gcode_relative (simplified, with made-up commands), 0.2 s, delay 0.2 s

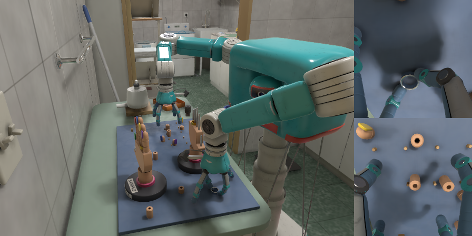R 400 -239 73, 0 0 -100, 85 52 0, 103, tips 0 -58 126, 67 0 124, 0 58 127, -69 0 124. L 425 191 24, 0 1 -100, 29 -96 -1, 20, tips 0 12 123, 82 0 119, 0 -22 123, -85 0 117. Base. Camera 767 699 526, -37 -83 -41, -91 41 -1

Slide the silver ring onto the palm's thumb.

T1 G91 G1 X0.0 Y0.0 Z0.0 A0.0 B0.0 C0.0 S126.1
T1 M100 (index) 4.0 0.0 -2.9
T1 M100 (ring) -4.5 0.0 -2.9
T2 G91 G1 X0.0 Y0.0 Z0.0 A0.0 B0.0 C0.0 S5.6
